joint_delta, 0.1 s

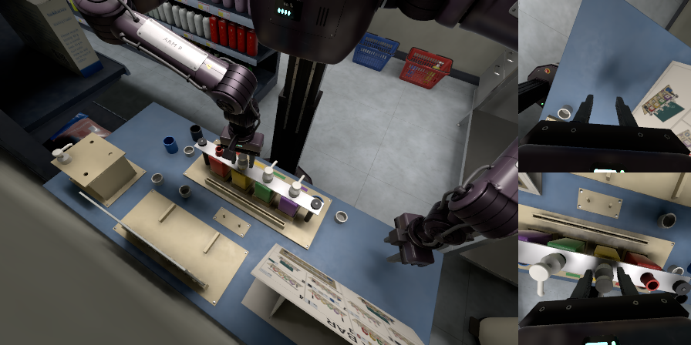R joints 78 25 -106 112 -74 -18 167, 336 -55 135, 0 0 -100, 17 -99 0, 45. L joints 80 73 -112 95 -58 -5 36, 405 418 97, 0 -1 -100, 97 26 0, 41. Torso joints 891. Base. Camera 703 129 719, -51 -18 -84, -39 92 4

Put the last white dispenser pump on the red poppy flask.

R521501500516495516516500 L501501501502498500500500 T499 B500500500
